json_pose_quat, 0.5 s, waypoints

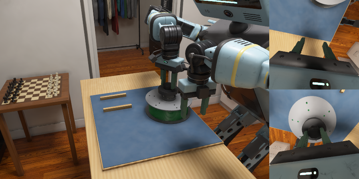R 431 -4 139, 0 1 -100, 51 -86 -1, 40. L 431 212 135, 1 1 -100, -100 1 -1, 62. Base. Camera 770 747 543, -22 -86 -46, -97 26 -2
{"right": {"position": [0.431, -0.004, 0.139], "rotation": [0.004, -0.964, -0.265, 0.001], "gripper": 0.040}, "left": {"position": [0.431, 0.212, 0.135], "rotation": [0.008, -0.704, 0.711, -0.002], "gripper": 0.062}, "base": [0.000, 0.000, 0.000]}

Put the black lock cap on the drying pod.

{"right": {"position": [0.430, 0.004, 0.134], "rotation": [0.002, -0.960, -0.279, 0.003], "gripper": 0.030}, "left": {"position": [0.431, 0.221, 0.136], "rotation": [0.009, -0.703, 0.711, -0.001]}}
